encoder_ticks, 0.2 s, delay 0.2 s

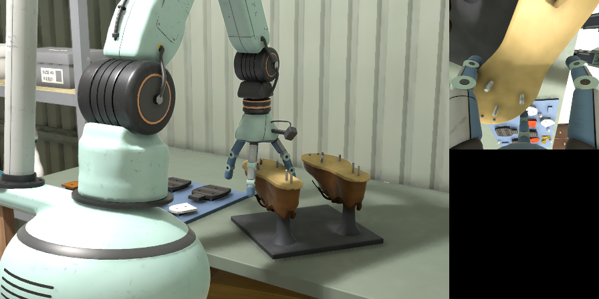R joints -2 21 127 -1 25 -143, 373 11 904, 0 0 -100, -82 57 0, 142, tips 0 -82 147, 71 41 147, -71 41 147. Torso joints 292. Base. Camera -774 -764 1295, 78 59 -23, 60 -80 -1
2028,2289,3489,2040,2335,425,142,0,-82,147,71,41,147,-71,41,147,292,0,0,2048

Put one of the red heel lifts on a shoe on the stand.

2031,2282,3486,2034,2341,433,142,0,-74,149,71,41,147,-71,41,147,292,0,0,2048
